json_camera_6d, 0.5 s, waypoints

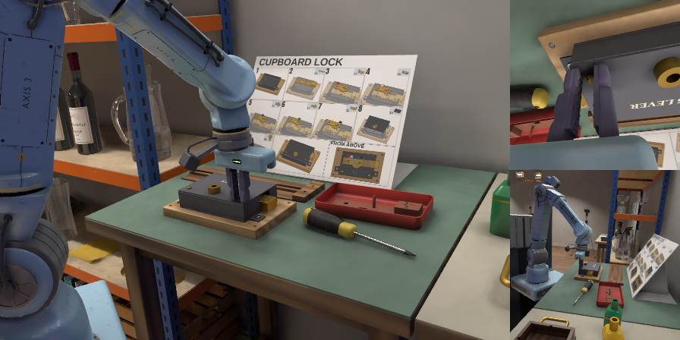R -33 41 837, 7 94 32, -81 -13 57, 13. Base. Camera 375, -7 -94 -32
{"arm": {"position": [-0.033, 0.041, 0.837], "rotation": [-0.580, 0.304, -0.756, -0.812, -0.134, 0.568], "gripper": 0.013}, "base": [0.000, 0.000, 0.000]}

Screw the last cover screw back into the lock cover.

{"arm": {"position": [-0.037, 0.040, 0.843], "rotation": [-0.574, 0.303, -0.760, -0.815, -0.131, 0.564], "gripper": 0.013}, "base": [0.000, 0.000, 0.000]}
